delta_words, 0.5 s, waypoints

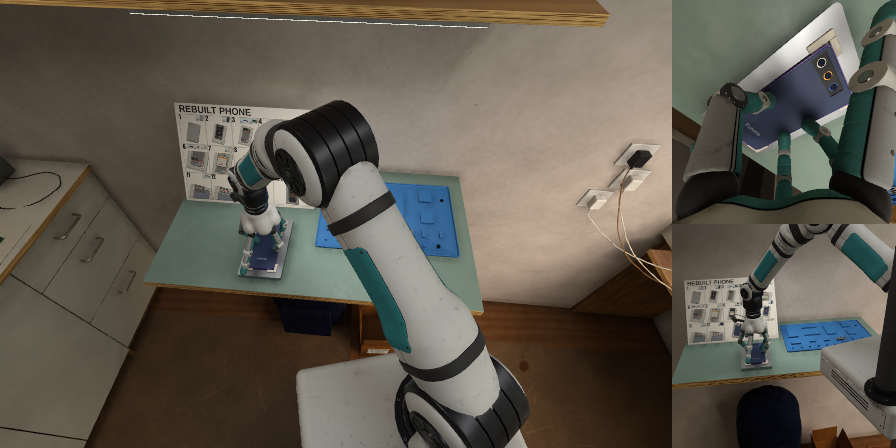R -198 779 538, 0 100 1, 100 0 -9, 46, tips 0 -29 145, 111 -36 131, 18 26 146, -18 26 145, -111 -36 131. Base. Camera 818, 0 79 61, 100 0 0

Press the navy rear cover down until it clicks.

R right 1 down 17 near 1 tipaway 0 close 23t500510497i490504509m494491497r506491497l510504509 B500500500
